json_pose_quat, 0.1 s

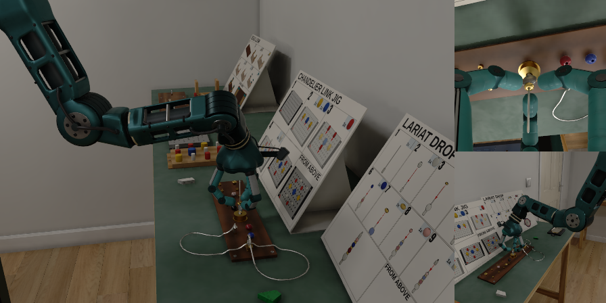R 506 -42 42, 0 0 -100, -64 -77 0, 20, tips 0 -19 136, 16 9 136, -16 9 136. Camera 344 -913 505, 14 92 -35, 99 -16 -2
{"arm": {"position": [0.506, -0.042, 0.042], "rotation": [0.002, -0.940, 0.342, -0.001], "gripper": 0.020, "thumb": [0.000, -0.019, 0.136], "index": [0.016, 0.009, 0.136], "middle": [-0.016, 0.009, 0.136]}}

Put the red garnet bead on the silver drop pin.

{"arm": {"position": [0.506, -0.042, 0.049], "gripper": 0.021}}
